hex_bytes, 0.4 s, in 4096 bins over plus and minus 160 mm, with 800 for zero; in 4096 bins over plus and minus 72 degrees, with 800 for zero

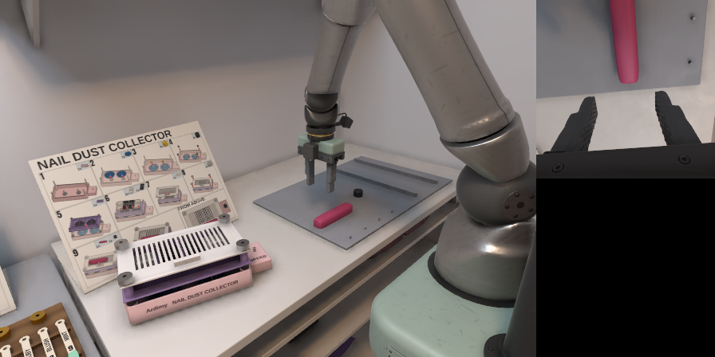R 114 365 814, 0 100 0, 65 0 -76, 55. Base. Camera 492, -2 39 92, 100 5 0

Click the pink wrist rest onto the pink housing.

8788279098008008007F4800800800
